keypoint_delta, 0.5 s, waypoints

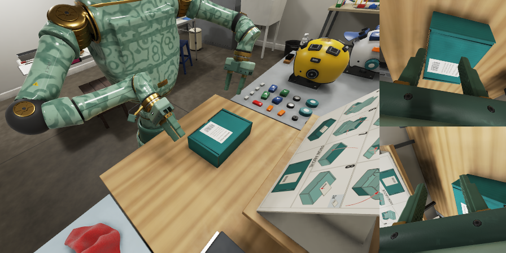R -71 416 396, 57 62 -54, -44 79 43, 50. L 155 414 651, -23 93 -29, 73 -4 -69, 50. Base. Camera 591, -5 69 72, 100 7 0

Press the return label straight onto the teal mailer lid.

R500500500500500499500500499 L502500502498500501498499501 B500500500
